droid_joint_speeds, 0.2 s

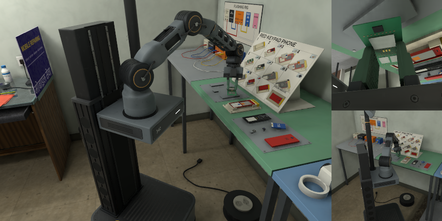R joints -61 51 75 -16 70 -38, 346 427 61, 10 -34 -93, 96 28 0, 27. Torso joints 523. Base. Camera 617 -696 540, -46 75 -48, 87 50 -6

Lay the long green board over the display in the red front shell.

[0.40, 0.11, -0.20, 0.41, 0.31, 1.01, 0.74, 0.000, 0.000, 0.000, 0.00]
